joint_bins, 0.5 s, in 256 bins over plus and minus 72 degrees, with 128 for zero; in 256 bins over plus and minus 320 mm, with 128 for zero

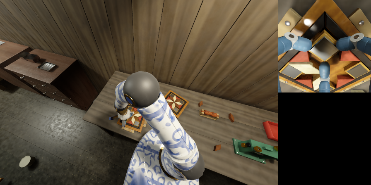R joints -68 39 0 120 -1 21 54, 211 361 831, 1 0 -100, 97 26 1, 42, tips 0 -29 132, 25 13 133, -25 14 132. Torso joints 570. Base. Camera 7 175 1583, 52 19 -83, 34 -94 0

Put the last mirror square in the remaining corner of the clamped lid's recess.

127 131 128 127 128 126 129 49 128 129 128 128 128 128 128 127 128 128 128 128 128
